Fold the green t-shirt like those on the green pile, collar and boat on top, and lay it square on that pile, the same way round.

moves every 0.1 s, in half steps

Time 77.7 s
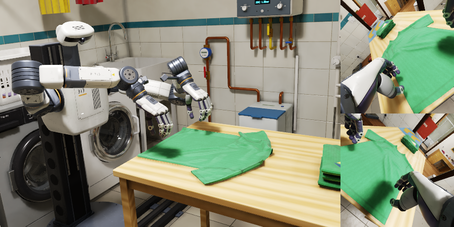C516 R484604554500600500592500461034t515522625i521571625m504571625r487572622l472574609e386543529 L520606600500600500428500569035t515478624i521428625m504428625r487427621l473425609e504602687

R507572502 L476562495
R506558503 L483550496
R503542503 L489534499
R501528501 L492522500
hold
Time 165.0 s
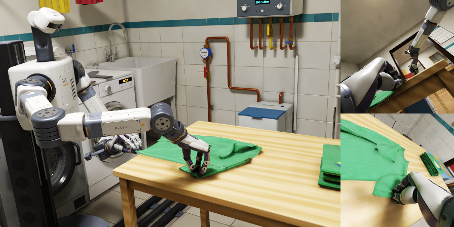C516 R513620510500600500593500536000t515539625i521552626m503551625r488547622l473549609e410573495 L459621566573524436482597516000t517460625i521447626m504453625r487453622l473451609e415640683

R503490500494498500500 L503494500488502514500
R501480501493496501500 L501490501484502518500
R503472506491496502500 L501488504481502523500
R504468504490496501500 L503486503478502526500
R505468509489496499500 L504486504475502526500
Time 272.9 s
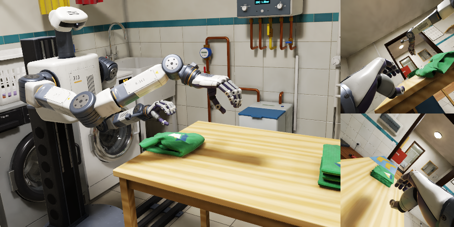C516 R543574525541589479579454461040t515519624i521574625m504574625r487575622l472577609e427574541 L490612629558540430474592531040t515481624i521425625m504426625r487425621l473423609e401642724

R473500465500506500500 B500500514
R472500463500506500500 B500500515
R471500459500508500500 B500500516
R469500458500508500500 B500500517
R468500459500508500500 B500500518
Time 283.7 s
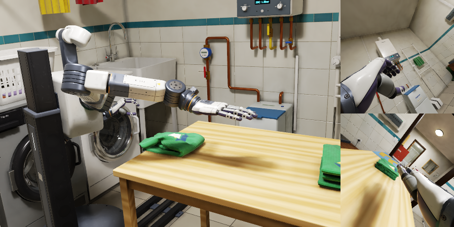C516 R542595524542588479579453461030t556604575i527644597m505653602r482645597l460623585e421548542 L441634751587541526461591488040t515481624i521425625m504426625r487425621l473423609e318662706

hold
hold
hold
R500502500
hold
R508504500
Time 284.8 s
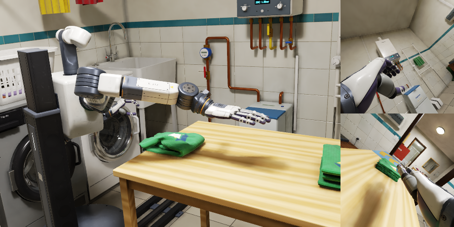C516 R554599523540589479579455458030t556604575i527644597m505653602r482645597l460623585e432551541 L440634751587541526461591488040t515481624i521425625m504426625r487425621l473423609e318663706

R578528491501506504500
R580528489
R579526485501504501500
R579524482501504501500
R577526481501506501500
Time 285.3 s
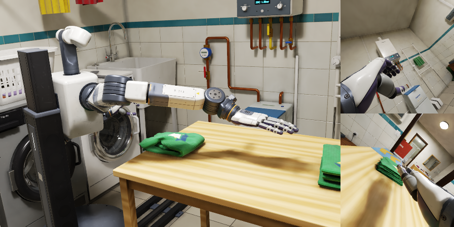C516 R574606519536591479579458454030t556604575i527644597m505653602r482645597l460623585e453560544 L440634751587541526461591488040t515481624i521425625m504426625r487425621l473423609e318663705

R579526479501506501500
R579524477501506504500
R579522474501506504500
R569520475
R556518476500504500500
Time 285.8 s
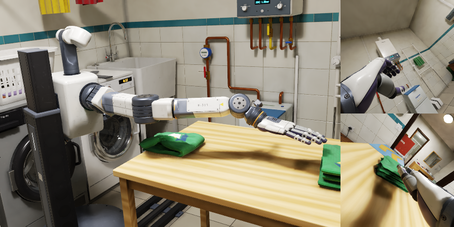C516 R592612514532592480578462450030t556604575i527644597m505653602r482645597l460623585e474579553 L441634751587541526461591488040t515481624i521425625m504426625r487425621l473423609e318663705

R539512478500504500500
R526512487501504501500
R516506496499502501500
hold
hold
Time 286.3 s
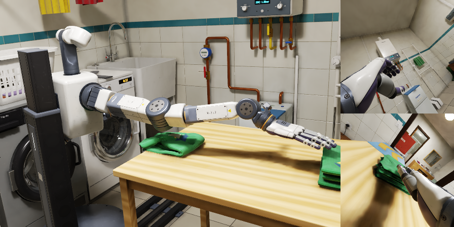C516 R597615512531593480577463449030t556604575i527644597m505653602r482645597l460623585e487589565 L440634751587541526461591488040t515481624i521425625m504426625r487425621l473423609e318663705

hold
hold
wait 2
R500504500
R500508500
R500512500
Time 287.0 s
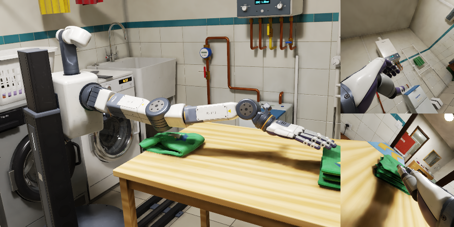C516 R597615511531593479577462449030t556604575i527644597m505653602r482645597l460623585e487589564 L440634751587541526461591488040t515481624i521425625m504426625r487425621l473423609e318663706

R500512500
R500512500
R500512500
R500514500
R500514500
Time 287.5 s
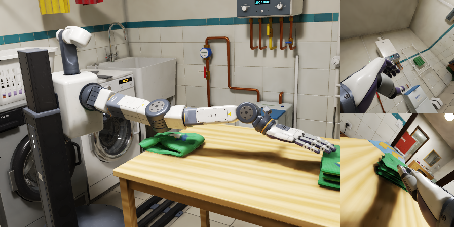C516 R597618511531593479577462449030t556604575i527644597m505653602r482645597l460623585e486590564 L440634751587541526461591488040t515481624i521425625m504426625r487425621l473423609e318663706

R500512500
R499512499
R499512501
R500512500
R500512500
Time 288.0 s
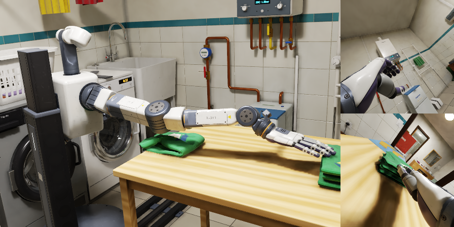C516 R597621511531593479577462449030t556604575i527644596m504654601r482645597l460623585e486591563 L440634751587541526461591488040t515481624i521425625m504426625r487425621l473423609e318663706

R500514500m500499502
R500518500
R500500500500500500500r501499501
R500498500501500501500i500499501m500498502r501499502
Ri500498502
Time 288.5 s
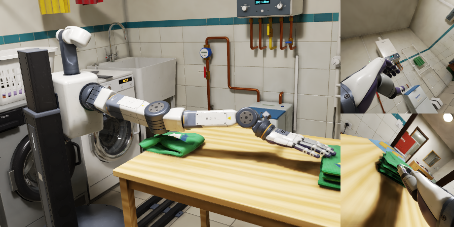C516 R597622511532592478577461449031t556604575i527644596m504654601r482645597l460623585e485591563 L440634751587541526461591488040t515481624i521425625m504426625r487425621l473423609e318663706

Ri500499501m500499501
Rm500498502r500499500
Rr500499501
Rm500498503r500500499
R499504501r499500500
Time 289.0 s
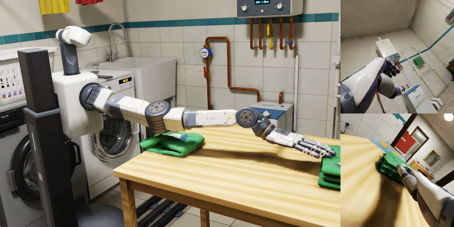C516 R597622511532592479577462449030t556604575i527644596m505654601r483645597l460623585e485591563 L440634751587541526461591488040t515481624i521425625m504426625r487425621l473423609e318663706

R499506501
Rm500499501r500500501
R500506500
R500506500
R499508501m500498502r501500500
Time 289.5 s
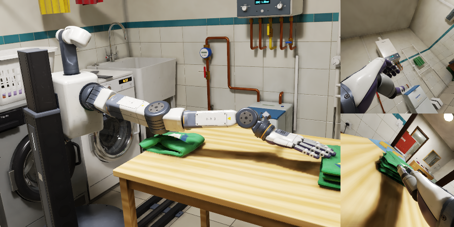C516 R597622511532592479577461449031t556604575i527644596m504655600r482646597l460623585e485591563 L440634751587541526461591488040t515481624i521425625m504426625r487425621l473423609e318663706

Ri500498502r500500499
Rm499497504
R500506500m499496505r500499500
R500508500m500496504r500499500
Ri500498502m500498502r500500499
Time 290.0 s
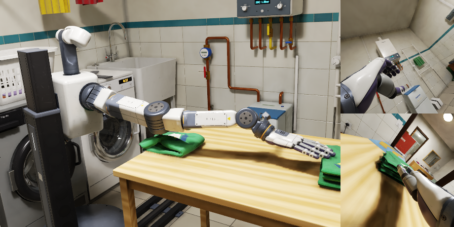C516 R596622511533592478577461449030t556604575i527644596m504654601r482645598l460623585e485591562 L440634751587541526461591488040t515481624i521425625m504426625r487425621l473423609e318663706

Rm500497503
Ri500498503m500496504r500500498
Rr500500498
Rr500500497
Rr500501496
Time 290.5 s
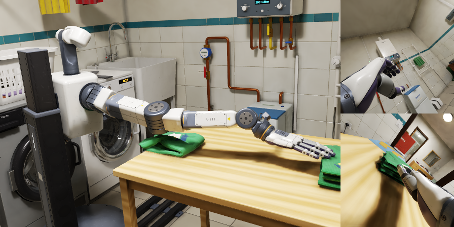C516 R597623511533592478577461449030t556604575i527644597m504654601r482645597l460623585e484591562 L440634751587541526461591488040t515481624i521425625m504426625r487425621l473423609e318663706

Ri501499501r500503494
R499508501r500500499
R497508503m500496505r500500501
R493508504m500495505r500500502
R493508504m500495506r500500502
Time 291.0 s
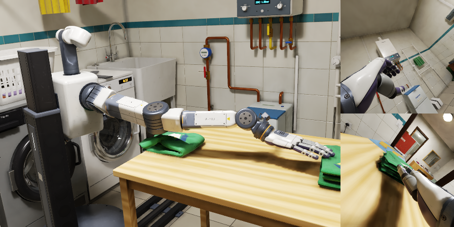C516 R596623512533592478577461449031t556604575i527645596m505655600r482647595l460623585e483591561 L440634751587541526461591488040t515481624i521425625m504426625r487425621l473423609e318663706

R491508505i500497503r500498503
R494508505m499494507
R494508505
R494508505i500497504m499493507
R493508507r500498502
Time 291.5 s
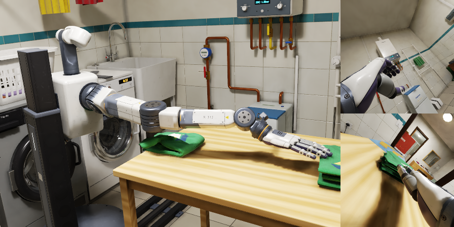C516 R595623513533592478577461449031t556604575i527644596m504654601r482646596l460623585e480588558 L440634751587541526461591488040t515481624i521425625m504426625r487425621l473423609e318663706

R493508507i500496504m500493507
R493510507i500497503m500493507
R494510505i500497503m500493507r500499502
R494510505m500493508r501498502
R494510505r501498502
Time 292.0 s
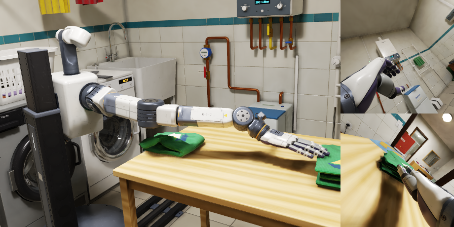C516 R593623514533592478576460449030t556604575i527644596m504654601r482645597l460623585e478585555 L440634751587541526461591488040t515481624i521425625m504426625r487425621l473423609e318663706

R493510507
R493510507i500497504
R494510505m500492508r500498502
hold
Ri500497503r500498502
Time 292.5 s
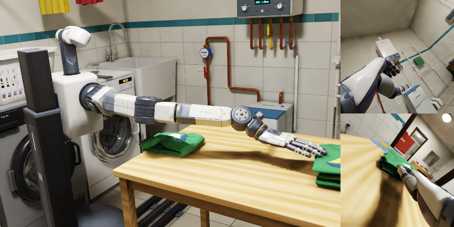C516 R592622514533592478576460449030t556604575i527643598m504653602r482644598l460623585e476581554 L440634751587541526461591488040t515481624i521425625m504426625r487425621l473423609e318663706

Ri500498502m500492508r500498503
hold
Ri499498502r500499501
Rr500500501
R501510501
Rr501500500
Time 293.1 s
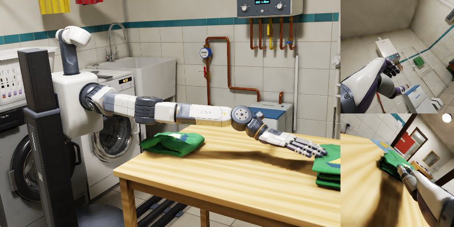C516 R592622514533592478576460449029t556604575i527643597m504653602r482644599l460623585e477581554 L440634751587541526461591488040t515481624i521425625m504426625r487425621l473423609e318663706

R503508500r500498502
R504508499i500498502
R507508499r500501499
R507508499i500499501r500501499
R506508497r500501499
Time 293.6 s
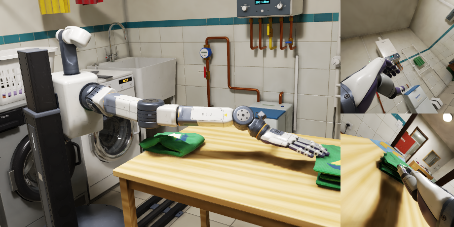C516 R593622513533592478576461449029t556604575i527642598m504652603r482645598l460623585e478585556 L440634751587541526461591488040t515481624i521425625m504426625r487425621l473423609e318663706

R506508497m501494507
R507508496
R507510496m501495505
R506510497i500501499m501495505
R506510497m501496505
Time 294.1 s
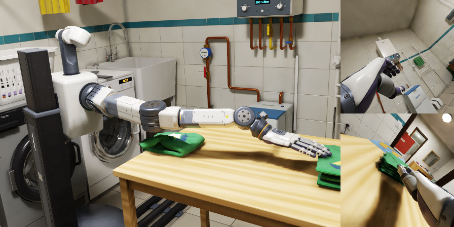C516 R595622513533592478576460449028t556604575i527642598m504651604r482645598l460623585e481588558 L440634751587541526461591488040t515481624i521425625m504426625r487425621l473423609e318663706

R506510497i500501499m501497504
R506508497i500501499
R506506497m501496504
R506508497
R507510496
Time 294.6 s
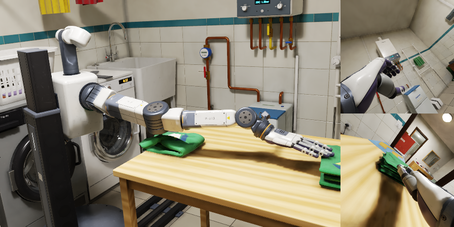C516 R596622512533592478576460449029t556604575i527644597m505651605r482645598l460623585e484591561 L440634751587541526461591488040t515481624i521425625m504426625r487425621l473423609e318663706

R506510497m500498501
R504510499m500498501
R503510500m500498500
R501508499
Rm500498500
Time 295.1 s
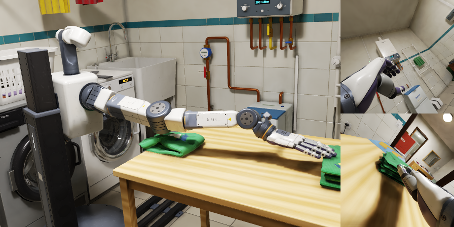C516 R598622511533592478576461449030t556604575i527644597m504652602r482645597l460623585e487592565 L440634751587541526461591488040t515481624i521425625m504426625r487425621l473423609e318663706

R499506501m501496502
R499506501m500497502
Rm500496503r500501499
Ri500499501m500497504r500501499
Rm500498503
Rm500497504r500500499
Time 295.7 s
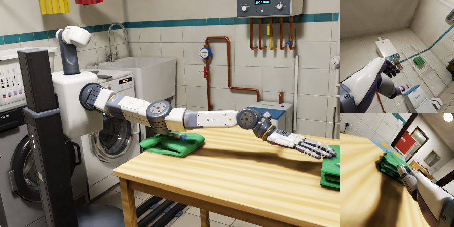C516 R597622511532592479577461449030t556604575i527644596m504653600r482647596l460623585e487592565 L440634751587541526461591488040t515481624i521425625m504426625r487425621l473423609e318663706

Rm500496505
Ri500499502m500496506
R499504501m501495506r500500499
R499500501503500503500r500499501
R497494503i500499500m500496505r500500499
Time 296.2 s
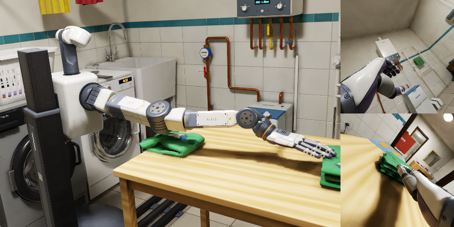C516 R597622511532592479577461449029t556604575i527643598m505652603r483644599l460623585e487592565 L440634751587541526461591488040t515481624i521425625m504426625r487425621l473423609e318663706

R494486505503500506500i500501498m500497504r500501498
R487484506i500501499m500498503
R480488510r500503496
R472496514i500499501m500501499
R471500521m500503497
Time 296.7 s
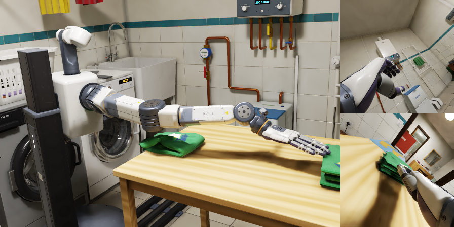C516 R593619514530593479577463449029t556604575i527643597m504651605r483643600l460623585e480587557 L440634751587541526461591488040t515481624i521425625m504426625r487425621l473423609e318663706

R472500523m500503496
R471502521
R471506519
R471510516
R474514516
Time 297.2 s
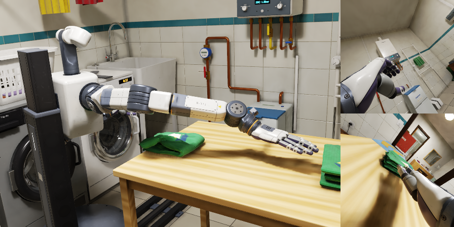C516 R587620518530593479578463449030t556604575i527643597m504653602r483643600l460623585e472571552 L440634751587541526461591488040t515481624i521425625m504426625r487425621l473423609e318663706

R481516512
R488516508501500501500
R493512504
R496510504
hold
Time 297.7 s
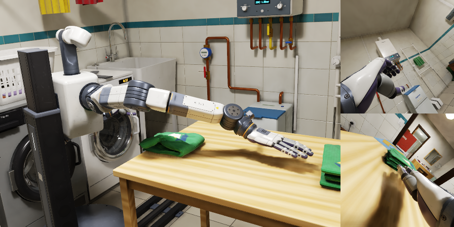C516 R583624520530593480578464448030t556604575i527643597m504653602r483643600l460623585e470567551 L440634751587541526461591488040t515481624i521425625m504426625r487425621l473423609e318663706

hold
hold
Ri498494507m500489510r501500500l501497503
Rm500487512r501498502
Ri499494507m500488510
Ri499493507m500492506
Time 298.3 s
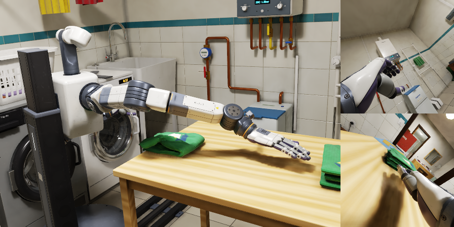C516 R583624520530593480578464448020t556604575i525637605m504640614r484638605l461620588e470567551 L440634751587541526461591488040t515481624i521425625m504426625r487425621l473423609e318663706

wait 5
Ri500497502r500499501
hold
Rr500499501
hold
Rr501500500
hold
hold
hold
hold
Rr499500500
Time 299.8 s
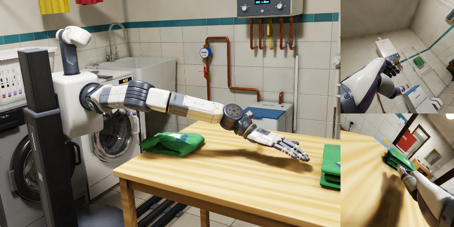C516 R583624520530593480578464448014t556603575i524629611m504636616r485636608l461620588e470567551 L440634751587541526461591488040t515481624i521425625m504426625r487425621l473423609e318663706

R500500497500498500500
R502502496
R502502493501498499500
R503504492500496497500
R505504490
